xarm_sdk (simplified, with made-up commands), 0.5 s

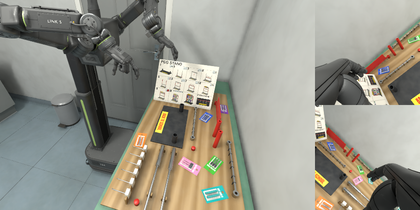R 374 -385 412, 0 0 -100, 100 0 0, 81, tips 13 -11 103, 20 89 104, 5 90 105, -8 34 55, -18 33 50. L 493 -81 385, 0 0 -100, -100 0 0, 81, tips 13 10 103, 18 -89 104, 3 -90 105, -11 -90 102, -24 -88 86. Base. Camera 615 -930 706, -15 78 -60, 98 21 4
right.set_servo_cartesian([374.0, -385.0, 412.0, -179.9, -0.1, 90.0])
right.set_gripper_position(850)
right.move_thumb(12.6, -10.6, 103.2)
right.move_index(19.8, 88.9, 104.3)
right.move_middle(5.2, 89.6, 105.3)
right.move_ring(-8.4, 33.8, 55.4)
right.move_little(-17.9, 32.6, 50.2)
left.set_servo_cartesian([493.1, -80.9, 385.2, 179.8, 0.1, -89.9])
left.set_gripper_position(850)
left.move_thumb(12.7, 10.3, 103.3)
left.move_index(17.7, -89.0, 104.3)
left.move_middle(3.3, -89.5, 105.2)
left.move_ring(-10.5, -90.1, 102.1)
left.move_little(-23.6, -87.9, 85.7)
base.move(0.0, 0.0, 0.0)

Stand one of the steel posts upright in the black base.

right.set_servo_cartesian([390.1, -395.7, 399.5, -179.9, -0.1, 89.7])
right.set_gripper_position(677)
right.move_thumb(12.7, 0.9, 104.4)
right.move_index(19.8, 73.8, 105.6)
right.move_middle(5.2, 77.5, 105.3)
right.move_ring(-8.5, 33.9, 55.3)
right.move_little(-17.6, 32.8, 50.7)
left.set_servo_cartesian([493.2, -80.7, 386.0, 179.9, 0.0, -89.9])
